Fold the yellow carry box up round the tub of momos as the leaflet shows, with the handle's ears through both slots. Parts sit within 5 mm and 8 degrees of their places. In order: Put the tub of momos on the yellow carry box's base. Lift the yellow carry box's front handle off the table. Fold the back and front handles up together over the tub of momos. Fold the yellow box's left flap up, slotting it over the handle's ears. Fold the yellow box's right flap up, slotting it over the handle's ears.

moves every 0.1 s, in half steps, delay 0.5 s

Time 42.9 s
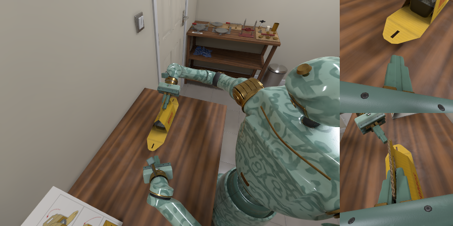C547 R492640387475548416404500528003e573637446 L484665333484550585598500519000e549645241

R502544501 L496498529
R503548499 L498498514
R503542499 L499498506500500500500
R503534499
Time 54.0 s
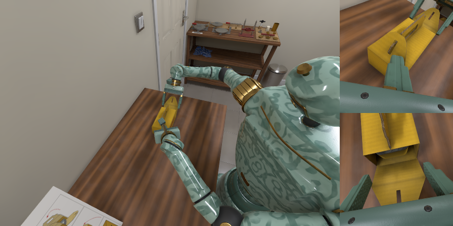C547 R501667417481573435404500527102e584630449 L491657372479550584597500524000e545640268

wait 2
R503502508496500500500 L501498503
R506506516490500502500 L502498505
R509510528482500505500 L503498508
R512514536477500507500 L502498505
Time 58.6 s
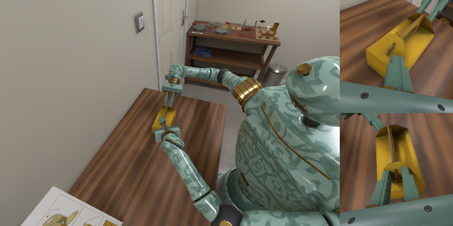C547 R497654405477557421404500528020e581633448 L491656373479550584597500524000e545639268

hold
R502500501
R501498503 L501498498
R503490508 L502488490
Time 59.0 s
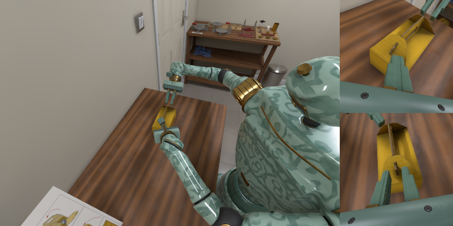C547 R498652409477556420404500528020e583633448 L490655370479550584597500524000e544639267

R505476518500500500540 L502476477
R512458532500500500540 L503458458
R514446543500500500540 L506444443500500500540
R514446543500500500521 L506438437500500500540
R512452536 L505438439500500500540
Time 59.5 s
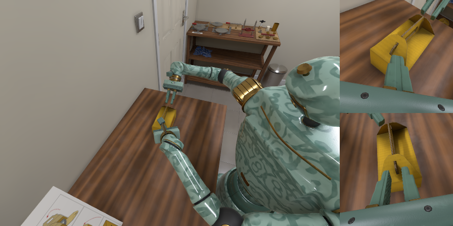C547 R498652410477556420404500528020e583633448 L491654370479550584597500524000e544638266

R509470524 L503450453501502498523
R504484511 L503466469
R500494504 L502484486500500500500
L501494494
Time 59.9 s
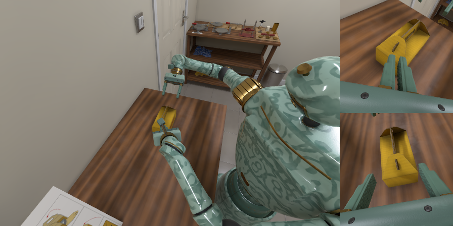C547 R500643417477555420404500528080e583630450 L491645361479550584597501524022e543636258

hold
hold
hold
hold
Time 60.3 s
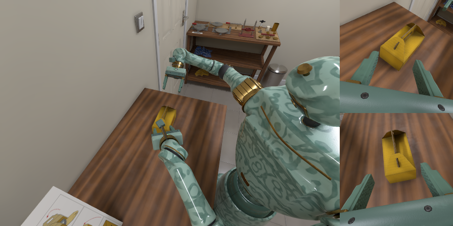C547 R502637421477556420404500528081e583627450 L492636352480550584597500524060e541632249

hold
hold
hold
hold
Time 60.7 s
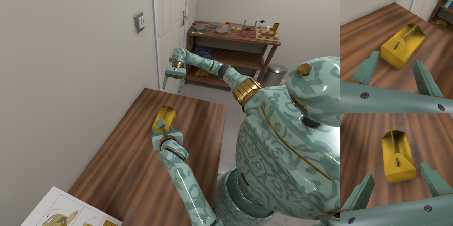C547 R502637421477556420404500528081e583627451 L492636352479550584597500524060e541631248

hold
hold
hold
hold
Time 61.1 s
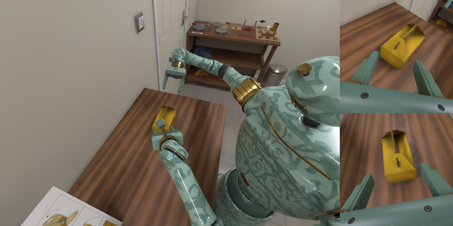C547 R502637421477556420404500528081e583627451 L492636352479550584597500524060e541631248

done
